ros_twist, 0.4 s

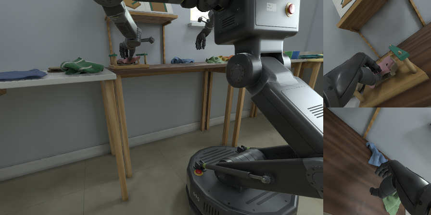R 570 -168 903, 0 1 -100, 100 1 0, 47, tips 15 16 125, 21 78 126, 4 78 125, -13 78 122, -28 80 109. L 519 402 844, 59 0 -81, -81 0 -59, 0, tips 15 -36 124, 23 -50 125, 5 -52 125, -12 -47 122, -28 -49 110. Base. Camera -452 625 848, 87 -38 -32, -41 -91 -3

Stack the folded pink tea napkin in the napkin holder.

right_twist: {linear: {x: 0.000, y: 0.000, z: 0.000}, angular: {x: 0.00, y: 0.00, z: 0.00}}
right_gripper: {position: 0.047}
right_thumb: {thumb_x: 0.000, thumb_y: 0.000, thumb_z: 0.000}
right_index: {index_x: 0.000, index_y: 0.000, index_z: 0.000}
right_middle: {middle_x: 0.000, middle_y: 0.000, middle_z: 0.000}
right_ring: {ring_x: 0.000, ring_y: 0.000, ring_z: 0.000}
right_little: {little_x: 0.000, little_y: 0.000, little_z: 0.000}
left_twist: {linear: {x: 0.000, y: 0.000, z: 0.000}, angular: {x: 0.00, y: 0.00, z: 0.00}}
left_gripper: {position: 0.023}
left_thumb: {thumb_x: -0.006, thumb_y: 0.081, thumb_z: 0.021}
left_index: {index_x: 0.002, index_y: -0.069, index_z: 0.013}
left_middle: {middle_x: 0.000, middle_y: -0.054, middle_z: 0.007}
left_ring: {ring_x: -0.001, ring_y: -0.048, ring_z: 0.001}
left_little: {little_x: -0.001, little_y: -0.055, little_z: 0.001}
cmd_vel: {linear: {x: 0.000, y: 0.000}, angular: {z: 0.000}}
